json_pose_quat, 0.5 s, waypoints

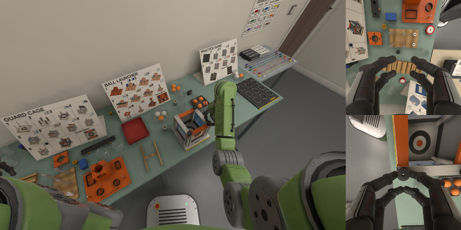R 523 -262 172, 0 0 -100, 90 43 0, 21, tips 18 -18 147, 18 19 147, -18 6 143, -18 -6 143. L 232 617 284, 0 -1 -100, -89 -46 0, 30, tips 18 23 146, 18 -23 147, -18 -23 147, -18 23 146. Base. Camera 105 -3 838, 58 -4 -81, -6 -100 0
{"right": {"position": [0.523, -0.262, 0.172], "rotation": [0.001, -0.533, -0.846, 0.001], "gripper": 0.021, "thumb": [0.018, -0.018, 0.147], "index": [0.018, 0.019, 0.147], "middle": [-0.018, 0.006, 0.143], "ring": [-0.018, -0.006, 0.143]}, "left": {"position": [0.232, 0.617, 0.284], "rotation": [0.002, 0.854, -0.520, 0.002], "gripper": 0.030, "thumb": [0.018, 0.023, 0.146], "index": [0.018, -0.023, 0.147], "middle": [-0.018, -0.023, 0.147], "ring": [-0.018, 0.023, 0.146]}, "base": [0.000, 0.000, 0.000]}

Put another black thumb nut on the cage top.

{"right": {"position": [0.504, -0.260, 0.172], "rotation": [-0.001, -0.893, -0.450, 0.000], "gripper": 0.005, "thumb": [0.018, -0.005, 0.142], "index": [0.018, 0.000, 0.140], "middle": [-0.018, 0.001, 0.141], "ring": [-0.018, -0.001, 0.140]}, "left": {"gripper": 0.031}}
